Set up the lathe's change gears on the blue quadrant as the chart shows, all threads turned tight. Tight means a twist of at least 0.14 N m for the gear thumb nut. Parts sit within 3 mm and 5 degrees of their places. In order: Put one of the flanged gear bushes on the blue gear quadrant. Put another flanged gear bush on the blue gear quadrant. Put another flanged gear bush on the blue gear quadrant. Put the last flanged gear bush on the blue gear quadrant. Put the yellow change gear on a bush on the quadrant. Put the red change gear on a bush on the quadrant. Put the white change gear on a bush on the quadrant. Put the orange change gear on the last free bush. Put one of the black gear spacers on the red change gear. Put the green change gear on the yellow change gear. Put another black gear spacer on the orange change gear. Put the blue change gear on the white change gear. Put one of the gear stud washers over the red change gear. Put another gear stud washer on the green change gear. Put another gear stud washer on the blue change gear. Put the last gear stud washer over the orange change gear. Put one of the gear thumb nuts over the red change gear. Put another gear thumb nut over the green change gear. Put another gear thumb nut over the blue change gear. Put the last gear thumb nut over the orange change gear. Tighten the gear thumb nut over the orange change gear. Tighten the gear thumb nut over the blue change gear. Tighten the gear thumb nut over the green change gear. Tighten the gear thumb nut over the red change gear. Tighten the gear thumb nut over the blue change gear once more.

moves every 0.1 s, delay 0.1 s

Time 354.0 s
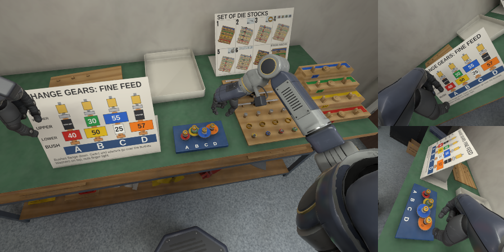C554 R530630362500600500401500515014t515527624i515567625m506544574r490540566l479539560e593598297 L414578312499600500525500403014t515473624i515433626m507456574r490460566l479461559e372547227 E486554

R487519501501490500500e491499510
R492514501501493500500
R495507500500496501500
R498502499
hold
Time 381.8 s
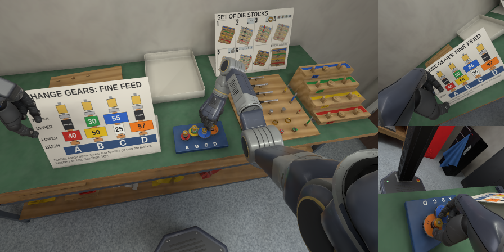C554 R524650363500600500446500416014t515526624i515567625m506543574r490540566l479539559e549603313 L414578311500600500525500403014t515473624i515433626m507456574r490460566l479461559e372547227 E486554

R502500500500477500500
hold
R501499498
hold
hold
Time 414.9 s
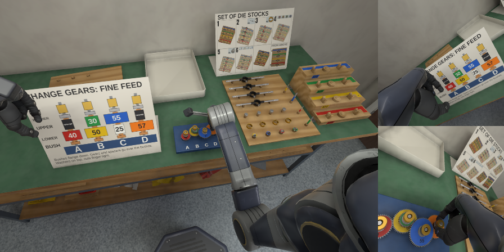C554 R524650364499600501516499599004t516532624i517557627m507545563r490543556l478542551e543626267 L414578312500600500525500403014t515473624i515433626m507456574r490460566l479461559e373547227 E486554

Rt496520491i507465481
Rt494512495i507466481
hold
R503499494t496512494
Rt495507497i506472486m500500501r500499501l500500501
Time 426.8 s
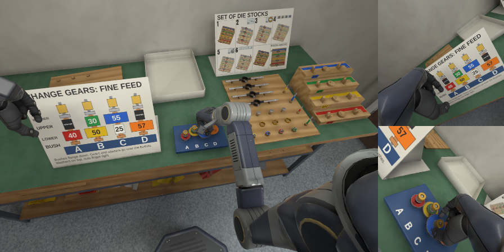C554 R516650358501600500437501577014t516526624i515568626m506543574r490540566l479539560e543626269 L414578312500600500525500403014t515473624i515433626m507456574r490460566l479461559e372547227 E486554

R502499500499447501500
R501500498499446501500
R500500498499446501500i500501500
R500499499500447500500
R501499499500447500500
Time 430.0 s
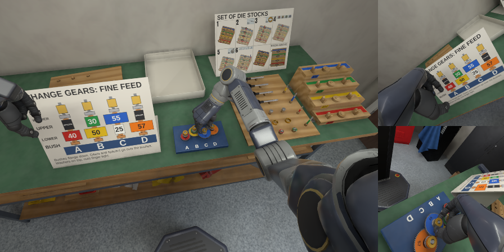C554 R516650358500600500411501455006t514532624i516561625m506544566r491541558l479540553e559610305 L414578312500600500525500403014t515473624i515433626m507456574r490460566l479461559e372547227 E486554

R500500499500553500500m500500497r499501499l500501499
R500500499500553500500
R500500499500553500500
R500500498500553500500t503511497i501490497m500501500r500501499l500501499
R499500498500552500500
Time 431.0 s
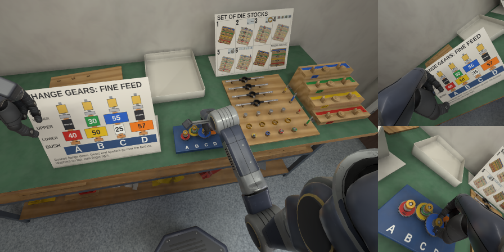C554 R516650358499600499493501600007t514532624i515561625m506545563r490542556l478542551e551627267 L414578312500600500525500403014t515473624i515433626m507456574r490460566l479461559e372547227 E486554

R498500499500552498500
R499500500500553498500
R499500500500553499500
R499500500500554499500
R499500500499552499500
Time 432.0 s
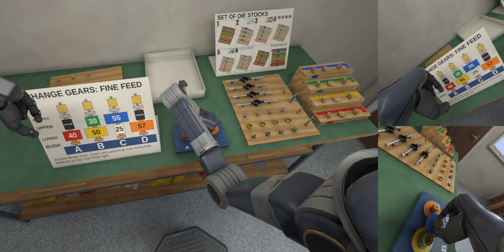C554 R517650358499600501600501499007t513531624i515561625m506545563r490543556l478542551e526616290 L414578312500600500525500403014t515473624i515433626m507456574r490460566l479461559e372547227 E486554

R499500500499527499500e462475509
R499500499499526500500e468474511
R498499499499515500500
hold
R499499499500500500500
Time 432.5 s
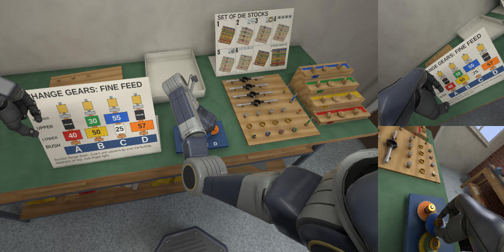C554 R517650358500600500592500461006t514532624i515562625m506545563r490543556l478542551e511606293 L414578312500600500525500403014t515473624i515433626m507456574r490460566l479461559e373547227 E486554

hold
hold
Rt503508498i501493498
Rt500502500i500498500
Rt500499500i500501500
R500500499t500497500i500502500
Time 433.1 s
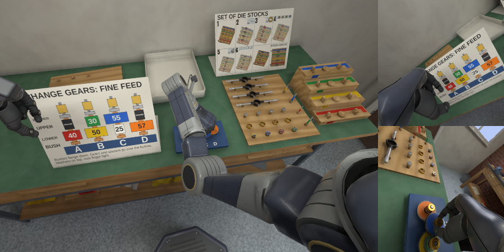C554 R516649358500600500592500461008t514532625i515563626m506545563r490543556l478542551e510606293 L414578312500600500525500403014t515473624i515433626m507456574r490460566l479461559e372547227 E486554

Rt500496500i500502500
Rt500495500i500503500
hold
hold
hold
hold
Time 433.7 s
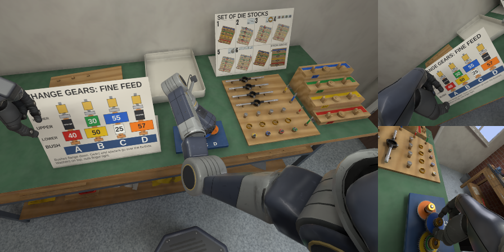C554 R516650358500600500592500461014t514527624i515567626m506545563r490543556l478542551e510606293 L414578312500600500525500403014t515473624i515433626m507456574r490460566l479461559e372547227 E486554

R501499500500496500500t500497500
R501499500500484500500
R501500499500470500500
R501500498500458500500t498497500
R501500498500450500500
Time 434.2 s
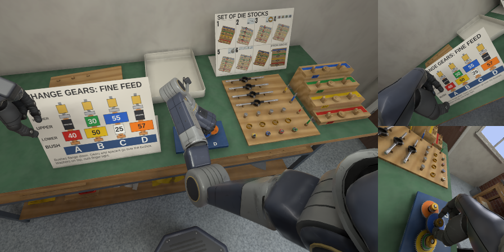C554 R516650358500600500600500491014t515527624i515567626m506545563r490543556l478542551e512610288 L414578312500600500525500403014t515473624i515433626m507456574r490460566l479461559e372547227 E486554

R501500499500447500500m500499502r500499501l500499501
R501500500500447500500t501501500m500499505r500499502
R501500500500447500500m500498505r500498506l501498505
R502500500500447501500m500500506r500499504l501499504
R502500499500447501500m500500505l501498504
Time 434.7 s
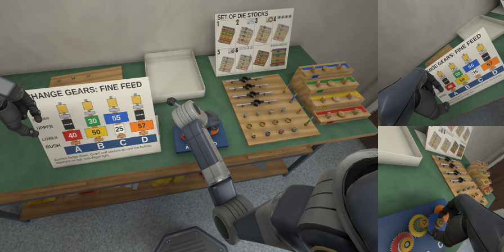C554 R516650358500600500561500579015t515526624i515568626m506543568r490541560l478540554e530624271 L414578312500600500525500403014t515473624i515433626m507456574r490460566l479461559e372547227 E486554

R501500499500447501500m500500505r500500502l501499503
R501500499500448501500m500500502
R502499500501450501500m500500502r500500502l500500502
R502499500501450501500r500500502e508500509
R501500500500449501500r500500502l500500501
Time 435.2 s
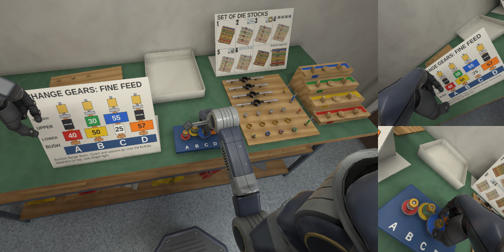C554 R516649358501600500469500595015t515526624i515568626m506543573r490541563l479539558e542627264 L414578312500600500525500403014t515473624i515433626m507456574r490460566l479461559e372547227 E486554

R502500500500449501500r500500502l500500501
R501499500500447501500
R501499500500447501500r500499501
R500500499499446501500
R500501498499446500500i500501500
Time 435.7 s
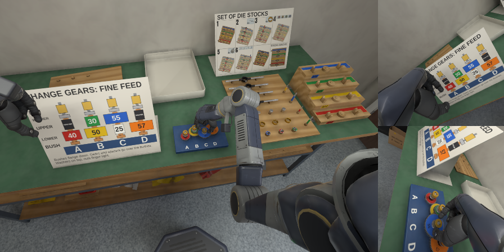C554 R516649358500600501404500527014t515526624i515566626m506543574r490540566l479538559e541623280 L414578312500600500525500403014t515473624i515433626m507456574r490460566l479461559e372547227 E486554

R501500498500447500500i500502500
R501499499500447500500
R501499499500448500500
R501498500500456500500e510475533
R501498500500465500500e519477528
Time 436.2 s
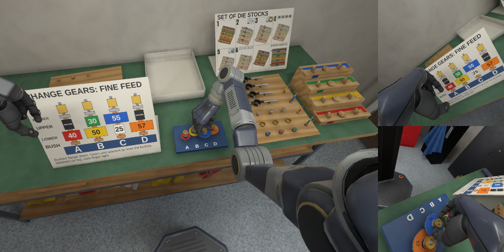C554 R515650358500600500425500434014t515526624i515567626m506543574r490540566l479538559e543612303 L414578312500600500525500403014t515473624i515433626m507456574r490460566l479461559e372547227 E486554

R502499499500469500500e520476525
R502500498500469501500e514474524
R502500499500468501500e508473523
R502500500500477500500e503479517
R501499499500490500500
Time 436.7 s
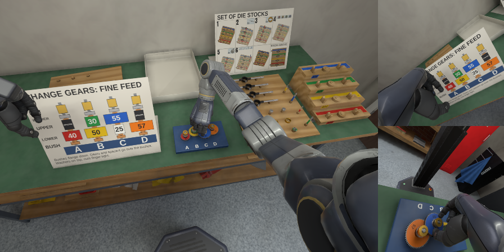C554 R516650358500600500475500403014t515526624i515567626m506543574r490540566l479538559e551599317 L414578312500600500525500403014t515473624i515433626m507456574r490460566l479461559e372547227 E486554

hold
hold
R501500499
hold
Rt500504500i500495500
hold
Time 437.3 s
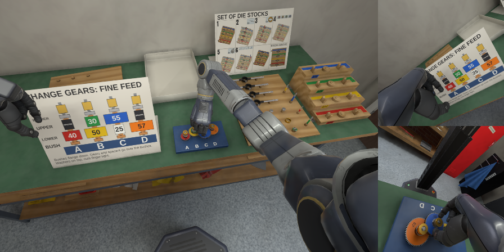C554 R516650358500600500479500402014t515526624i515567626m506543574r490540566l479538559e551597318 L414578312500600500525500403014t515473624i515433626m507456574r490460566l479461559e372547227 E486554

Rt500504501i500494500
Rt500503501i500494500
Rt500504500i500499499
Ri500500499
Rt500506498i501492498
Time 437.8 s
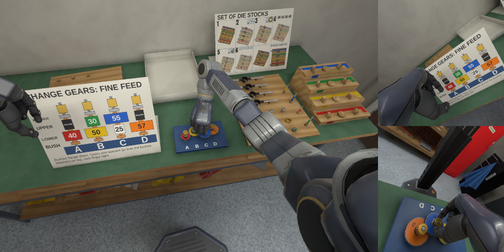C554 R516650358500600500479500402007t515530625i515562626m506543574r490540566l479538559e551597318 L414578312500600500525500403014t515473624i515433626m507456574r490460566l479461559e372547227 E486554

Rt501509497i502487497m500500497r500500498l500501498
R501499499500503500500t501512497i502484496r500500497l501501497
R501499499500515500500m500500497r500500497
R501499499500529500500t501512497i502486496m500500497r500500497l501501498
R501500499500541500500m500500497r500500497l500500498
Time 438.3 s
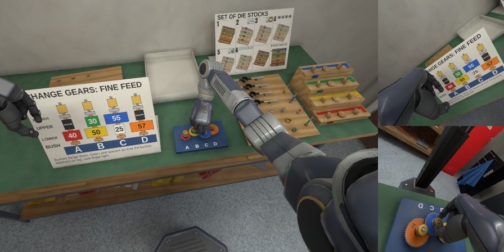C554 R516650358500600500470500405005t515532625i515561626m506543571r490540563l479539557e553598317 L414578312500600500525500403014t515473624i515433626m507456574r490460566l479461559e372547227 E486554

R501500499500549500500t502513496m500500497r500500497l500500498
R501500499500552500500
R501500499500553500500m500500497r500500497l500501498
R501500499500553500500
R501500499500553500500t503513496i502488496m500500497r500501498l500501498
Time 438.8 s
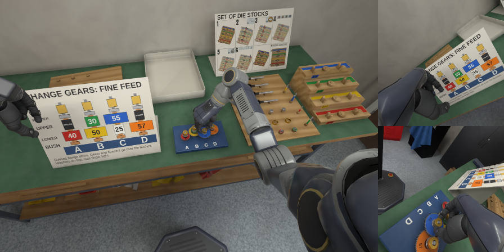C554 R516650358500600500407500464006t514531625i515560626m507543567r491540559l479540554e559613300 L414578312500600500525500403014t515473624i515433626m507456574r490460566l479461559e372547227 E486554

R501500499500553500500
R500500498500553499500
R500501498500553499500t504513497m500501498r499501499l500501499
R500501498500552500500
R499500498500551500500
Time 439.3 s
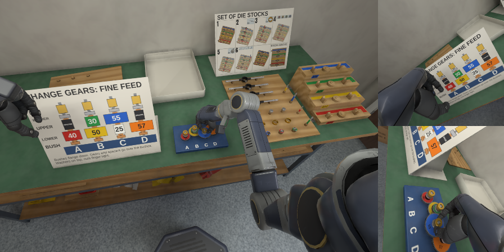C554 R516650358500600500420500560006t514531624i516560626m507544564r490541557l478541552e554625275 L414578312500600500525500403014t515473624i515433626m507456574r490460566l479461559e372547227 E486554

R499501498500551499500t504513496m500501500r500502499
R499501498500550499500
R498501498500550499500e491500505
R498501499500551499500
R498501499500552499500
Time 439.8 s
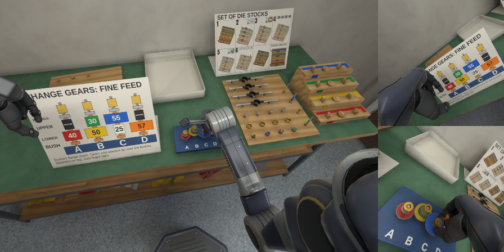C554 R517650358499600500503500600006t515531624i515561626m507545563r490543556l478542551e550627267 L414578312500600500525500403014t515473624i515433626m507456574r490460566l479461559e372547227 E486554

R498500500499553499500
R498500500499553499500
R498500500499553499500
R498500500499552499500
R499499500499542499500
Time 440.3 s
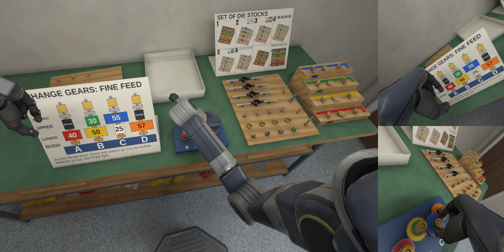C554 R517650358499600500586501552007t513531624i515560626m507545563r490543556l478542551e540622284 L414578312499600500525500403014t515473624i515433626m507456574r490460566l479461559e372547228 E486554

R499499501499531499500e466485512
R499499501500525499500t506513496e458486502
R499499500500524499500e458484501
R499500500499525500500e460479505
R499500500499529500500e461472511
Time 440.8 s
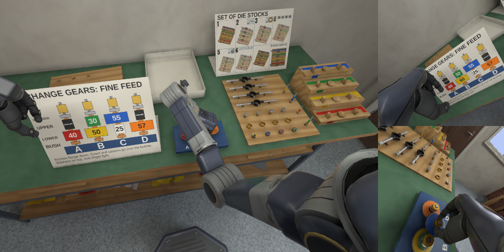C554 R517650358500600501600500492007t513530624i516560626m507545563r490543556l478542551e522614291 L414578312500600500525500403014t515473624i515433626m507456574r490460566l479461559e372547228 E486554

R498500500500524500500e471475511
R498500500500511500500t508514496i502489496
hold
hold
hold
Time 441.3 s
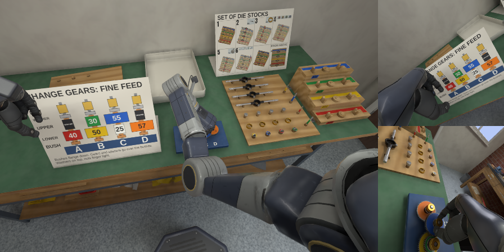C554 R517650358500600501592500460007t515531624i516561626m507545563r490543556l478542551e511606293 L414578312500600500525500403014t515473624i515433626m507456574r490460566l479461559e373547228 E486554

R501500500500500500500
Rt505513497
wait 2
Rt503508498i501493498
Rt500502500i500499500
Rt500499500i500501500
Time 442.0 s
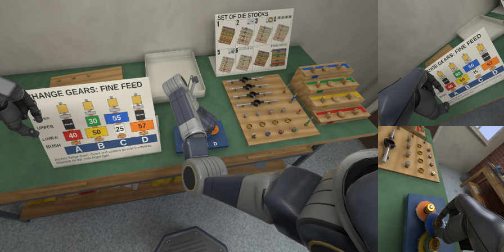C554 R517650358500600501591500460007t515530625i516560625m507545563r490543556l478542551e511606293 L414578312500600500525500403014t515473624i515433626m507456574r490460566l479461559e373547228 E486554

Rt501498500i500503500
Rt502497500i500504500
Rt501497500i500505500m500500502r500499501l500499501
Rm500501504r500499502l500500503
Rt499500500m500499505r500498506l500499504
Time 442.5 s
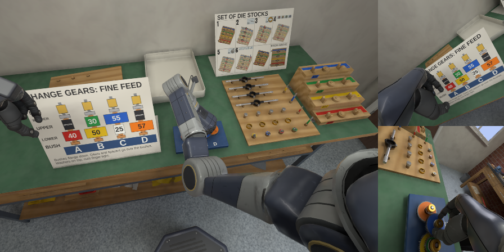C554 R517650358500600501592500460014t516526625i516565626m507545563r490543556l478542551e510606293 L414578312500600500525500403014t515473624i515433626m507456574r490460566l479461559e372547227 E486554

Rm500498507r500499504l501497504
Rr500497504l501498505
R501499499500494500500m499499504r500498503
R500499500499482500500r500499503
R500500500499469500500m500500502l500500502
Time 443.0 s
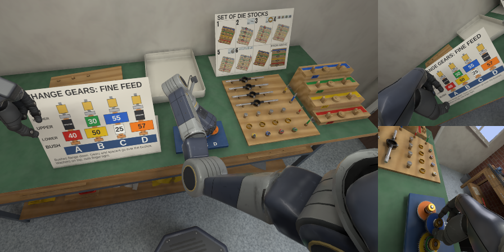C554 R517650358500600501593500463014t515526625i516567626m507543572r490539563l479539558e511607292 L414578312500600500525500403014t515473624i515433626m507456574r490460566l479461559e372547227 E486554

R500500500500457501500
R500500499500450501500r500501501
R501499499500447500500r500501501
R502499499500447500500r500501501
R501500500500447501500
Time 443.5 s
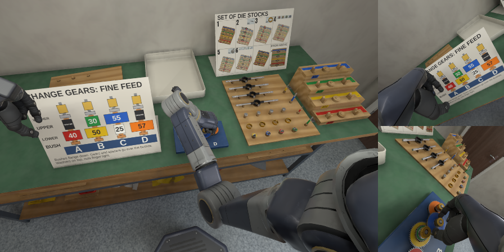C554 R516650358500600500591500542014t515527625i516567626m507543574r490540565l478539560e523620277 L414578312500600500525500403014t515473624i515433626m507456574r490460566l479461559e373547227 E486554

R501500500500447501500
R502500499501447500500
R501500499501447501500
R501500500500449501500
R502500500500450501500e511501501
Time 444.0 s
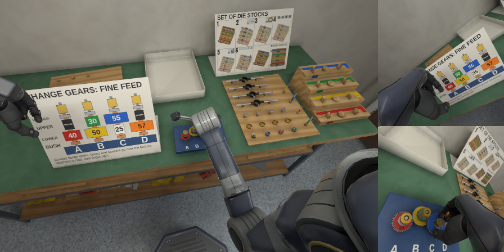C554 R516650358500600500513500599014t515527625i516567626m507543574r490540566l478539560e541627264 L414578312500600500525500403014t515473624i515433626m507456574r490460566l479461559e372547227 E486554

R502500500500450501500
R502500500500449501500e502498521
R501499500500448501500
R502499500500447501500
R501499500499447501500
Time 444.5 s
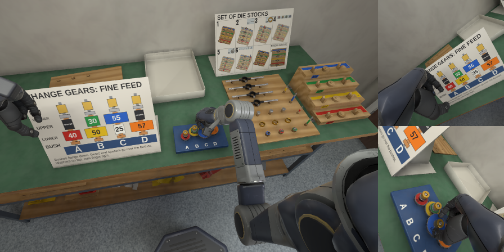C554 R516650358501600500427501568014t515527625i516567626m507543574r490540566l478539560e543626271 L414578312500600500525500403014t515473624i515433626m507456574r490460566l479461559e372547227 E486554

R500500499499446501500i500501500
R499501498499446501500
R500500499500447500500i499503500
R501499499500447500500
R502498499500449500500
